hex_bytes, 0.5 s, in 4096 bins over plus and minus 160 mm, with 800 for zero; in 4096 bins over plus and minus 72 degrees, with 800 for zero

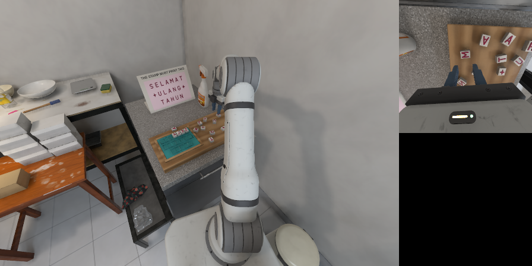R 103 543 718, -1 100 0, 63 0 -78, 34. Base. Head -17 46. Camera 637, 0 72 69, 100 0 0

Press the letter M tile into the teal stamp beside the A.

9078128A080180D7EEB16800800800800800
